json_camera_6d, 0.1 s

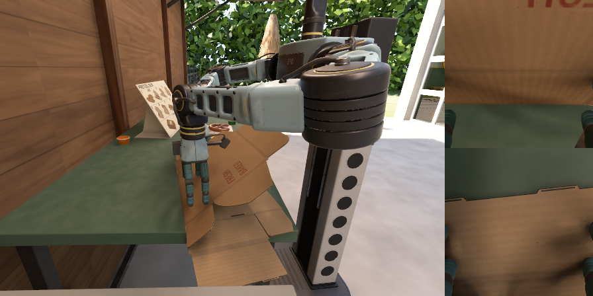R -95 28 857, -1 94 35, 99 -5 16, 112, tips 18 -66 131, 19 66 131, -19 66 131, -19 -66 131. L -72 97 554, -2 93 36, 25 36 -90, 112, tips 17 69 130, 19 -69 129, -19 -66 131, -19 66 131. Base. Camera 1122, 1 -94 -35
{"right": {"position": [-0.095, 0.028, 0.857], "rotation": [-0.164, -0.344, 0.925, 0.986, -0.047, 0.157], "gripper": 0.112, "thumb": [0.018, -0.066, 0.131], "index": [0.019, 0.066, 0.131], "middle": [-0.019, 0.066, 0.131], "ring": [-0.019, -0.066, 0.131]}, "left": {"position": [-0.072, 0.097, 0.554], "rotation": [0.969, -0.076, 0.236, 0.247, 0.357, -0.901], "gripper": 0.112, "thumb": [0.017, 0.069, 0.130], "index": [0.019, -0.069, 0.129], "middle": [-0.019, -0.066, 0.131], "ring": [-0.019, 0.066, 0.131]}, "base": [0.000, 0.000, 0.000]}

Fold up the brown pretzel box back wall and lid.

{"right": {"position": [-0.095, 0.035, 0.860], "rotation": [-0.155, -0.346, 0.925, 0.988, -0.044, 0.149], "gripper": 0.101, "thumb": [0.019, -0.064, 0.133], "index": [0.019, 0.062, 0.133], "middle": [-0.019, 0.059, 0.133], "ring": [-0.019, -0.061, 0.133]}, "left": {"position": [-0.065, 0.112, 0.561], "rotation": [0.972, -0.072, 0.224, 0.235, 0.340, -0.911], "gripper": 0.108, "thumb": [0.020, 0.065, 0.132], "index": [0.019, -0.060, 0.133], "middle": [-0.019, -0.066, 0.131], "ring": [-0.019, 0.066, 0.131]}, "base": [0.000, 0.000, 0.000]}
